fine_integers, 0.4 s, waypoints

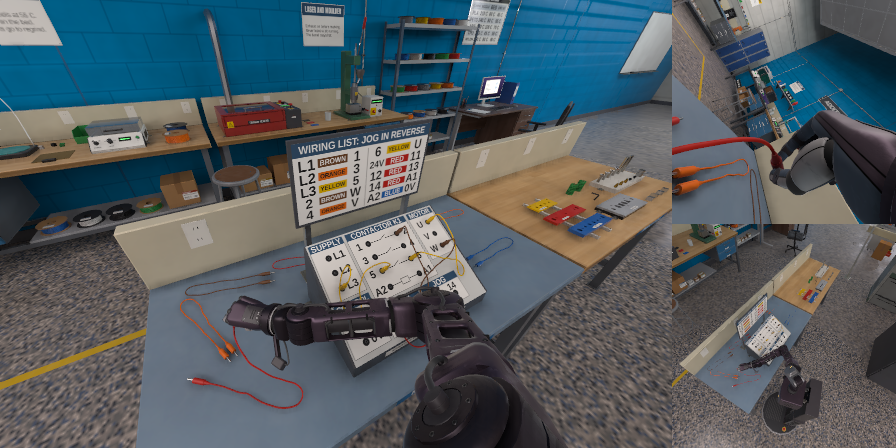R 541 -130 137, 69 9 -72, 52 64 57, 3, tips 11 28 104, 13 49 105, 6 38 53, -8 36 47, -18 35 43. Base. Head -43 35. Camera 115 -63 670, 60 -56 -58, -69 -73 0
54106,-12950,13681,9923,22303,5120,265,1052,2846,10405,1326,4906,10502,578,3836,5266,-844,3586,4697,-1825,3506,4260,0,0,0,-7548,6121

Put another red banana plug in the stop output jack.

47896,-16968,16467,12119,21710,6566,0,1354,3948,10104,1525,3908,10202,576,3761,5327,-887,3530,4753,-1795,3506,4259,-27,-18,-1,-7520,6130
